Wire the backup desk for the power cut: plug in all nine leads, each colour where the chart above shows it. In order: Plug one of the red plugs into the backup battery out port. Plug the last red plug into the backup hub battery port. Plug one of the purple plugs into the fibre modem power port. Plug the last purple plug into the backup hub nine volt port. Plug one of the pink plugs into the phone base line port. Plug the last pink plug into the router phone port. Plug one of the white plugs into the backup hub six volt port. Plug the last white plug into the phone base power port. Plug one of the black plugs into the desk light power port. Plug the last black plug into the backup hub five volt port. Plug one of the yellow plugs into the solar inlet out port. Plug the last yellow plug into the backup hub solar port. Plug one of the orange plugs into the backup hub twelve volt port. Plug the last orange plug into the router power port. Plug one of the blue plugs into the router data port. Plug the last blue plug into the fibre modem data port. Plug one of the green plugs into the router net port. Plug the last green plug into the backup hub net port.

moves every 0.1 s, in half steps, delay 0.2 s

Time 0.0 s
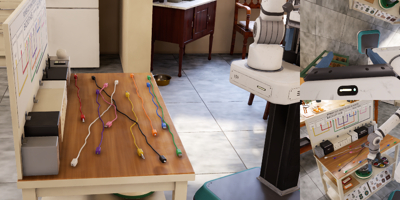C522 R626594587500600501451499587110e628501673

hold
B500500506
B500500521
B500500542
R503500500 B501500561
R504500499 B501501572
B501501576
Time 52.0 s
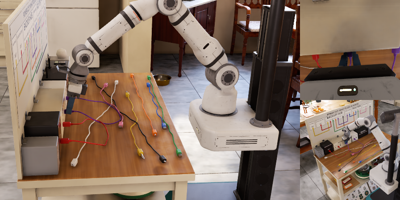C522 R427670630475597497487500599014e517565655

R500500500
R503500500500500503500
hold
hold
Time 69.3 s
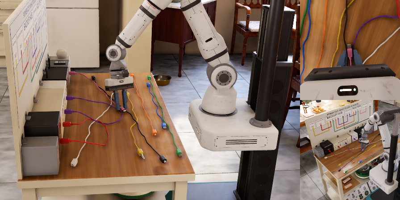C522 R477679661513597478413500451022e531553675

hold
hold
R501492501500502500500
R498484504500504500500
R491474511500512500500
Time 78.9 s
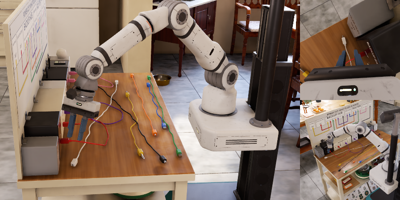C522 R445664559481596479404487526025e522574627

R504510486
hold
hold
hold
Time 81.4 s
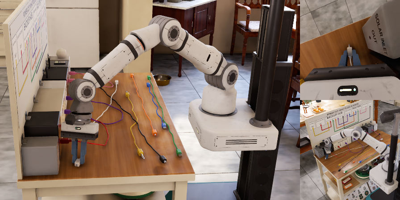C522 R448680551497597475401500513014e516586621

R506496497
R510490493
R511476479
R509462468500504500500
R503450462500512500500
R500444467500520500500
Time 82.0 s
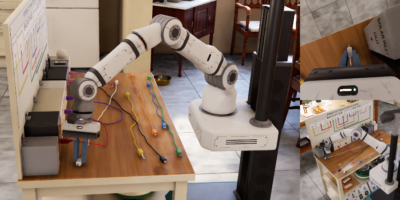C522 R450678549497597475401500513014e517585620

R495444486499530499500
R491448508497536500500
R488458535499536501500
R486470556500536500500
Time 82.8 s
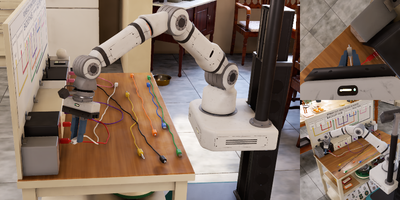C522 R447660554487596477414500552014e522575625

R483502610500534500500
R483500610501534501500
R481502608503532500500
R484502608501532499500
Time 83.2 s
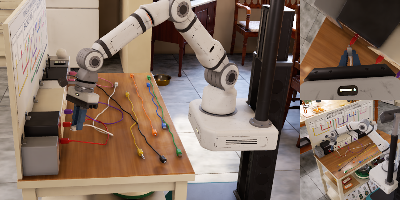C522 R444660576482596481429501571014e524567636

R484502608500532500500
R484502608500534500500
R481500608500534500500
R481502608501532499500
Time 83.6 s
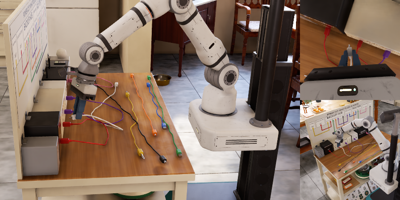C522 R440661599478597486448500585014e526561646

R484502608503532500500
R484504605501532501500
R484510593500528500500
R483522574500520500500
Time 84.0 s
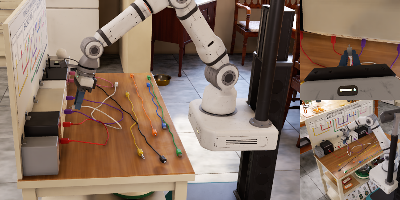C522 R437661622476597492470500595014e527558655

R483534547501512499500
R486540526
R488534511501502501500
R494524505
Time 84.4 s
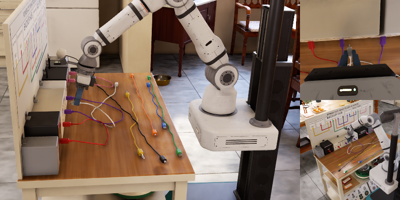C522 R433665638475597496485500599014e524559660

R497510503
hold
hold
hold
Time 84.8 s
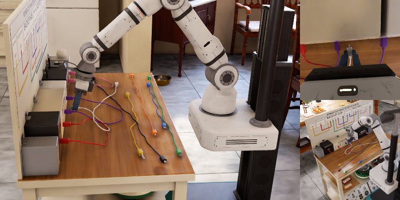C522 R431671640474597497486500599014e521561660

R496498498500500497500
R489496497
R485496498
R485498498
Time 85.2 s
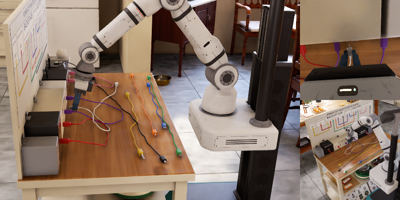C522 R431671639475597497486500599014e520561660

R482498498500502500500
R479500497
R478500496
R476500494
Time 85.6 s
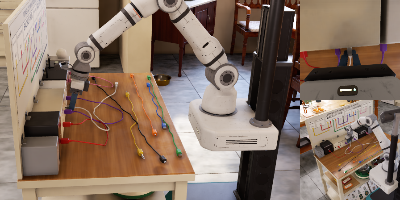C522 R428670639476597497487500599014e518563660

R480500496
hold
R492500497
R496500498
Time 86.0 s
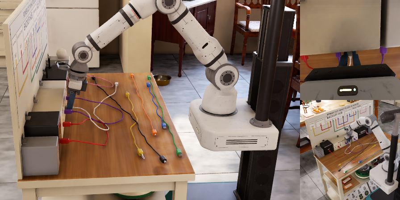C522 R426670639477597497487500599014e516565659

R501500499
R504498499
hold
hold
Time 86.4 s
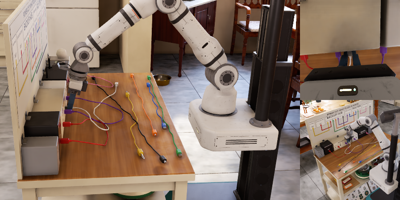C522 R426671639476597497487500599014e517564659

R504498499499498499510
R504498499499498499508
hold
R504498499500500500500
hold
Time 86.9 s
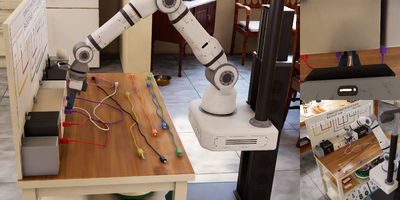C522 R426671639476597497487500599014e517564660

hold
R503492500
R507478502
R508470503500502500500
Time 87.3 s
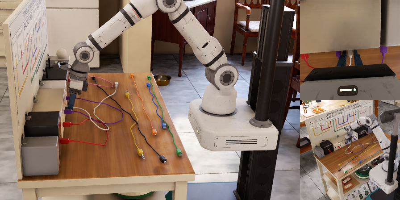C522 R427670639476597497487500599022e517564660

R507474507500506500500
R509478522500516500500
R515476540500526500500
R521476556500532500500
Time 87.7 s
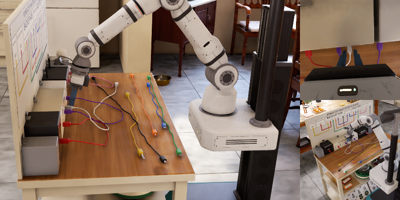C522 R428665640476597497490500600022e520561660

R526484565500536500500
R529492574500538500500
R530496575500538500500
R530498575500540500500
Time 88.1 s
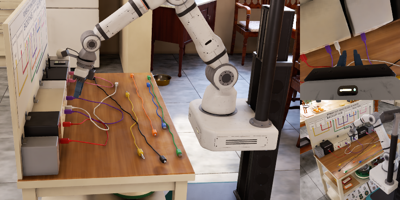C522 R433661652475597503514500599022e525557664

R530500575501540499500
R528500577501538499500
R528500577500538500500
R530500575500538500500
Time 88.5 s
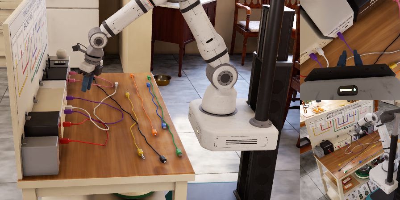C522 R439661668477597510542500591022e530554669

R530498575500538500500
R530500575501538499500
R530500575501540499500
R530500575501540501500
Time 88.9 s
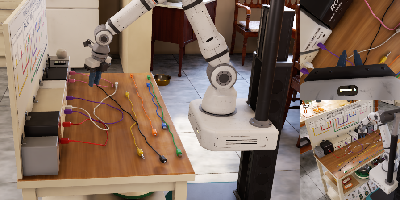C522 R446661684481597516565501576022e533552674

R528498577501538501500
R530500575500538500500
R530500575501538499500
R530500575501540499500
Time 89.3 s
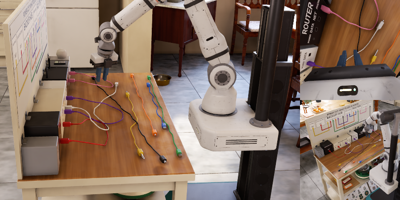C522 R452661700486597521584501554022e536551679

R530498575500540500500
R530502575500538500500
R529510574501536499500
R527522569501534499500
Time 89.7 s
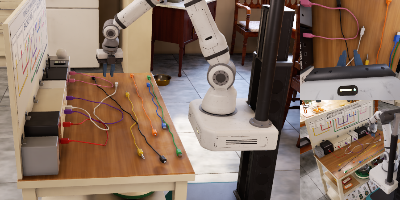C522 R458661716493597524596500528022e537551684

R523536565501532501500
R521538554501526501500
R516530536501518499500
R507518520501510499500
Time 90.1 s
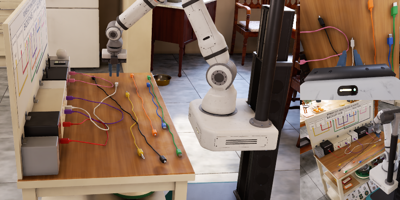C522 R464666731499597525600501503022e535552690

R502508509500504500500
hold
hold
R500512500500498500500
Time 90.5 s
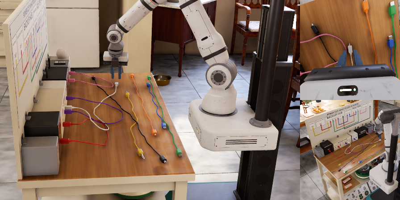C522 R466670734501597525600500497022e532554693

R500524503500494500500
R501534504500492500500
R501536504501494501500
R501530504
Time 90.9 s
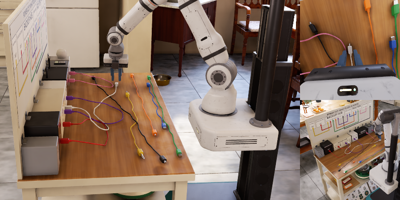C522 R466673735500597525600500499022e531555694

R500518503
R500506500500500500500
R500502500
R500500500500500500478
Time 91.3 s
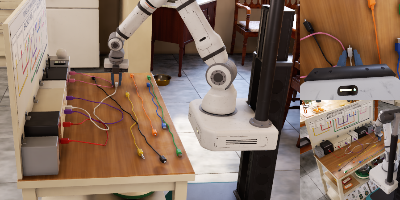C522 R466679735499597526600500501022e528557695

hold
hold
hold
hold
hold
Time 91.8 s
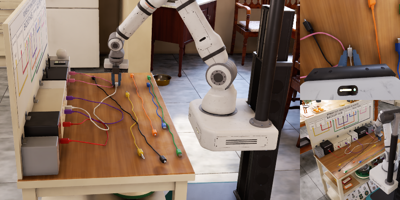C522 R466679735499597526600500501015e528557695

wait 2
R500494500500498500500
R497484500500496500500
R490476501500488500500
R482472500500480500500
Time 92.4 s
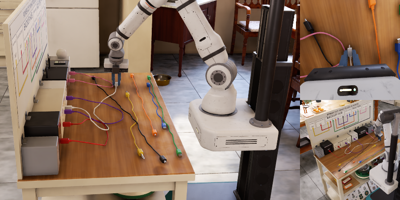C522 R466678735499597526600500502014e528557695

R474472501500470500500
R469474501500464500500
R466478501500460500500
R466478501500460500500
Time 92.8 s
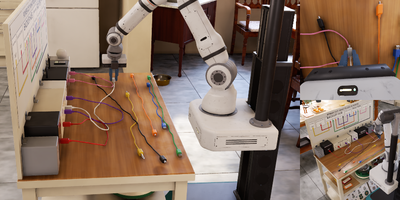C522 R461672736495597525598500519014e530556694

R466478501501460501500
R466478501501460501500
R464480502500460500500
R464484502500460500500
